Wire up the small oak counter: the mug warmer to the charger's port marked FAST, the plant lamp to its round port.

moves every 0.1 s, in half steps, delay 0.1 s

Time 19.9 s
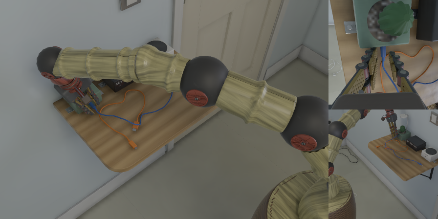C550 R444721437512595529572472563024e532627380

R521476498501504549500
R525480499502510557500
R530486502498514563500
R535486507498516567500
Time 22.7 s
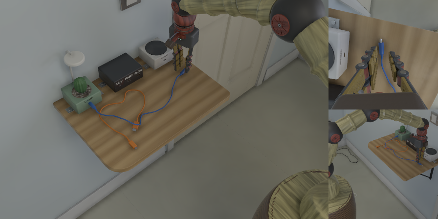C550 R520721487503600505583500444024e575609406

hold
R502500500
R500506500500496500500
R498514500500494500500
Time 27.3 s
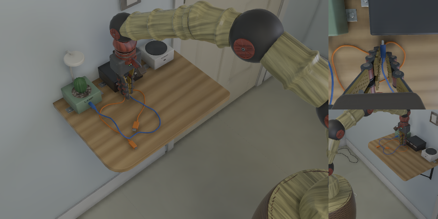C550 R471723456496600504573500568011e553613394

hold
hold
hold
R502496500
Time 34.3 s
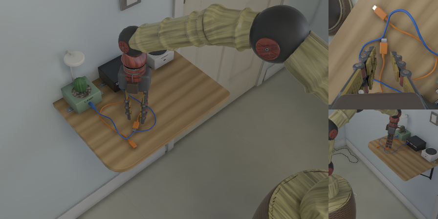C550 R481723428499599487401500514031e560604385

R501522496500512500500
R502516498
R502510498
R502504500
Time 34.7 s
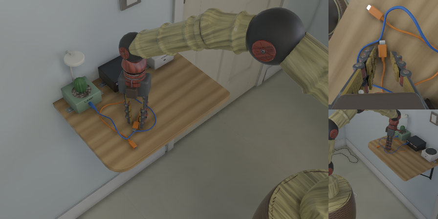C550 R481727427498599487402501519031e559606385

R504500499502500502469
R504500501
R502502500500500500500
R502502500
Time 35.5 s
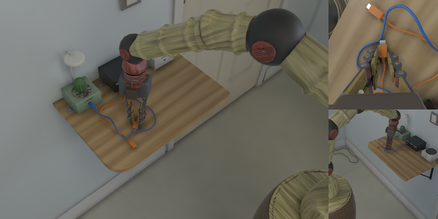C550 R481728428498599488402501519017e558606385

hold
hold
R502488500
R502476500501500504500
R506462503512506514500
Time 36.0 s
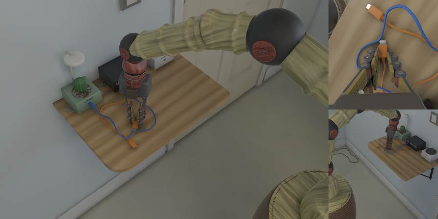C550 R481726428497599488402499519017e559605385

R511456506522514524500
R515456507528528534500
R514466511529542542500
R512478514524550545500
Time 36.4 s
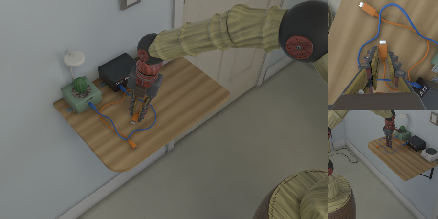C550 R483718430473596510411471536017e575594374

R509484518516554546500
R508488524504558543500
R509488528493560539500
R509490530482562531500
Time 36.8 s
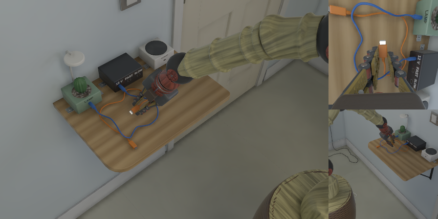C550 R485716435453583530447447566017e584592368

R506492532475562526500
R506496534471562523500
R506500534469562523500
R504500533469562523500
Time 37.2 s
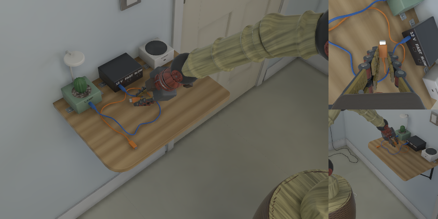C550 R485716442453582534493458591017e583592371

R504502535468560520500
R503502537465560514500
R501502539462558505500
R497504538461556493500
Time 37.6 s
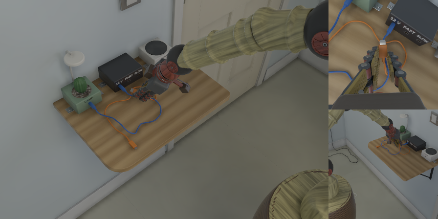C550 R485717450460586531538485591017e578593377

R493506535460554484500
R491508535463550481500
R492508533468544478500
R490510531475532479500
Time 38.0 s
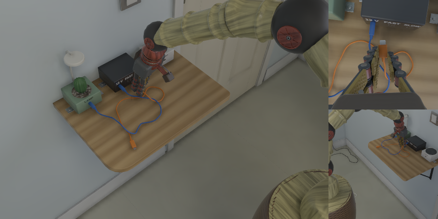C550 R482720458483597516568500573017e566601388

R489510526485520485500
R492510519491510492500
R493504513
R497500506
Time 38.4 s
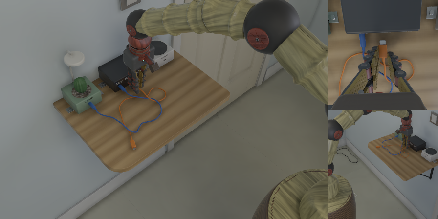C550 R479722463492599509575500566017e559608395

hold
hold
hold
hold
R501498504
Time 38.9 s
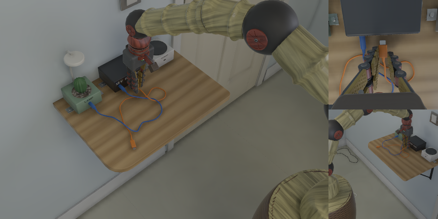C550 R479723463492599509575500566017e559608395

R500498508500498500500
R499498508
R497496507500500500500
R495494507
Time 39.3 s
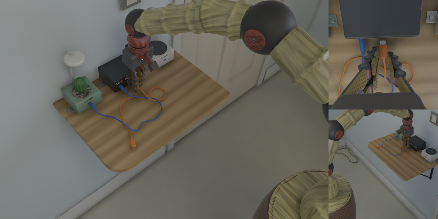C550 R478723464492599509574500567017e558609397

R497494506
R497496506
R497496507
R495496507
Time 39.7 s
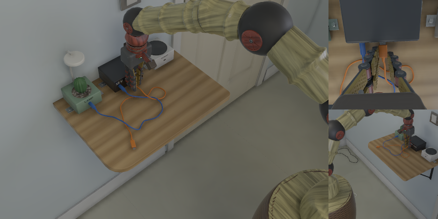C550 R477723465492599509574500567017e557611398

R494496509
R492496511
R492496513
R491496515
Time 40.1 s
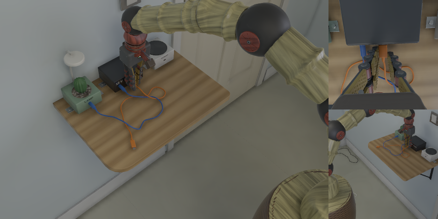C550 R476723466493599508575500567017e555612399

R491496515
hold
hold
R497496507
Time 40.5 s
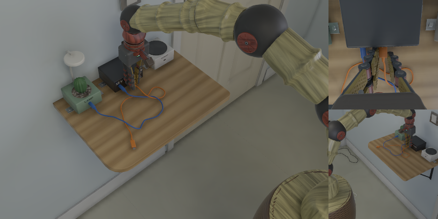C550 R476723467493600507574500567017e555613399

R499496504
R502498500
R504498499
R504498499
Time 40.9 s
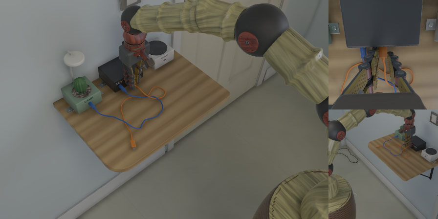C550 R476723467492599508574500567017e556612399

hold
hold
R504498499500500500513
hold
hold
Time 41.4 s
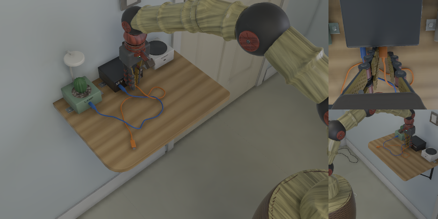C550 R476723467492599509574500567017e556611398

hold
hold
hold
hold
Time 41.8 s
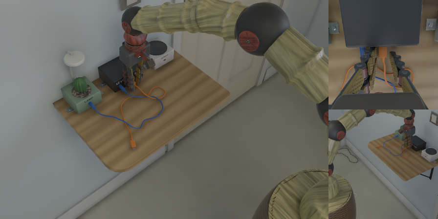C550 R476723467492599509574500567030e556611398

hold
R505490497
R505480495504500503500
R508472491510500512500
R512466482522498526500
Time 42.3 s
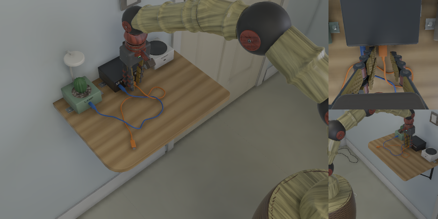C550 R477720466489599512574501567030e559608395

R515466472532486534500
R515470462542466534500
R512478459545448523497
R510486459546438506500
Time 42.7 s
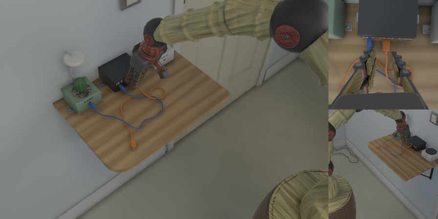C550 R480715460464588531562498579030e574596381

R505490460542434492500
R506492458538432481500
R506490458537432474500
R504492456536432472500
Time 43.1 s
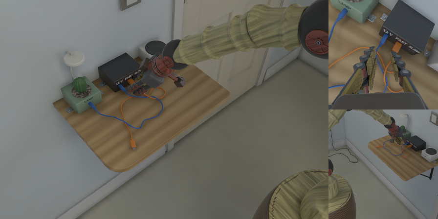C550 R481713451453581536516468593027e580593375

R502494456534432472500
R504496456534432472500
R505498452534432472500
R503500450533432474500
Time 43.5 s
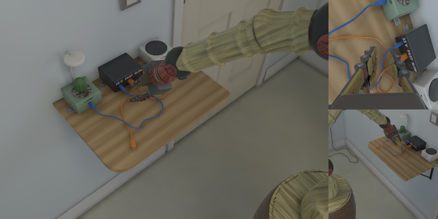C550 R481713442453581534462446575027e582591370

R501502449529432473500
R499502449526432470500
R497502451518432467500
R497502451509432461500
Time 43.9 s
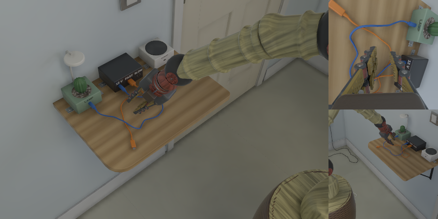C550 R481714431454585528422447532027e582590367

R497504451502434458500
R495506450494436456500
R495508452486440455500
R494508454478448455500
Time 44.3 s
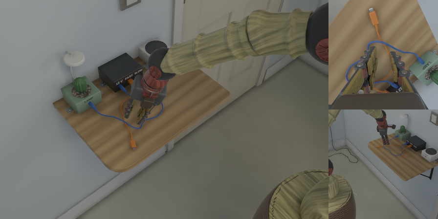C550 R480716420474596510404475488027e573592370

R494512458475464461500
R494514464478482467500
R499514471484494477500
R501512482490498488500
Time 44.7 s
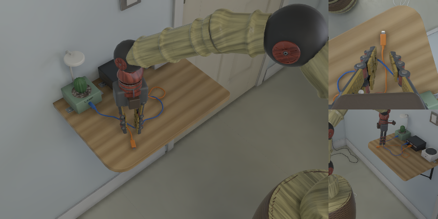C550 R478719411501600491405498467027e559599376

R502508490
R503502496
hold
hold
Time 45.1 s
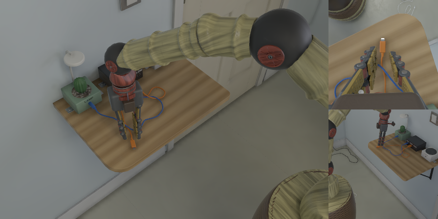C550 R478721409504599489406500467027e557600376

hold
hold
hold
R505504497500504500500
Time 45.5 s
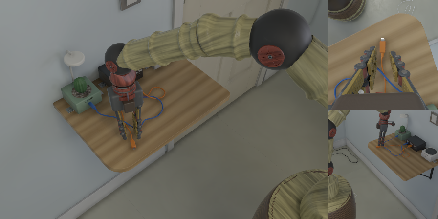C550 R478721410504599488405500467027e557600376

R505512495500508500500
R505518495500508500500
R503520496500506500500
R502518498
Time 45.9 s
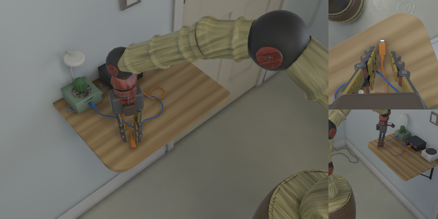C550 R478726409504599488404500472027e556602377

R502512500
R504504501
R504502499500500500473
hold
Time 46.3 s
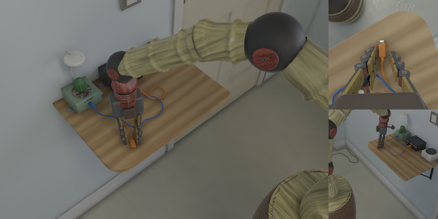C550 R478728409504599488404500472027e556603377

R502502498
hold
hold
hold
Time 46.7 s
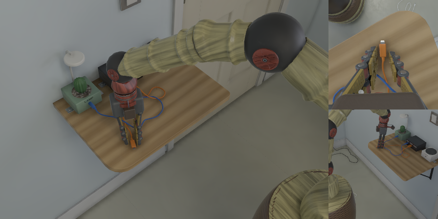C550 R478728409504599489404501473017e555603377

hold
hold
hold
hold
R504488499
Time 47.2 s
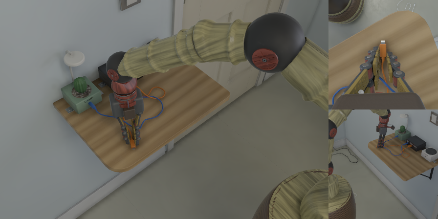C550 R478728409504599488404501473013e555603377

R506476499502500502500
R517458507506500511500
R530448514512502521500
R545450523520504532500
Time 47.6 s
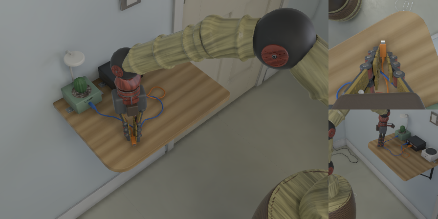C550 R481721411496600493404494473013e564596374

R554460528529508540500
R555472533529522540500
R552480536523536539500
R548488539514546535500
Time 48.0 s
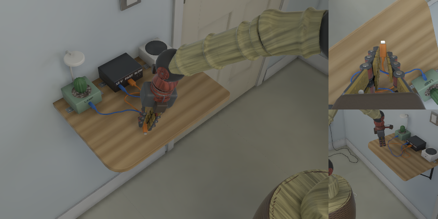C550 R492715418467593515406469485013e586587364

R547492541504554533500
R545494545496558530500
R542494547489560524500
R540494546482560519500
